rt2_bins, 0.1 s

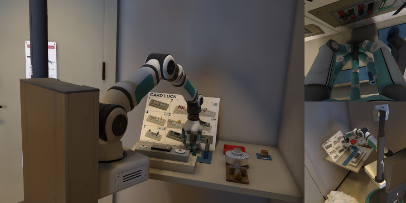R 724 153 25, -1 0 -100, -61 -79 1, 16, tips 0 -18 145, 20 -5 146, 8 9 147, -10 14 145, -12 -5 146. Base. Camera -437 -701 528, 70 69 -19, 71 -70 5

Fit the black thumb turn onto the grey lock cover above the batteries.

0 127 128 131 128 128 128 255 128 128 128 128 128 128 128 128 128 128 128 128 128 128 128 128 128 128
